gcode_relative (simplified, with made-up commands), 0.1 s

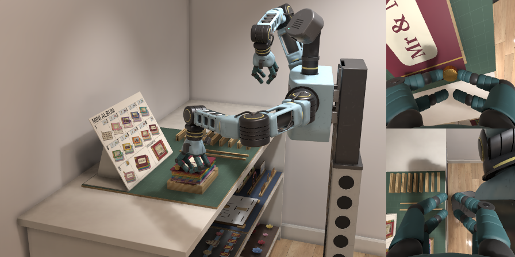R 223 -101 1178, -7 -47 -88, -99 15 0, 11, tips 19 -13 130, 19 14 131, -19 14 131, -19 -14 131. L 443 295 903, 4 9 -100, -88 48 0, 16, tips 19 16 109, 19 -17 109, -19 -11 106, -19 12 106. Base. Camera 57 2023 1669, 20 -93 -32, -98 -21 0

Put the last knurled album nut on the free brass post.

T2 G91 G1 X0.0 Y0.0 Z0.0 A0.0 B0.0 C0.0 S20.8
T2 M100 (thumb) 0.0 2.1 0.0
T2 M100 (index) 0.0 -2.3 0.1
T2 M100 (middle) 0.0 -2.8 -0.2
T2 M100 (ring) 0.0 1.8 0.1
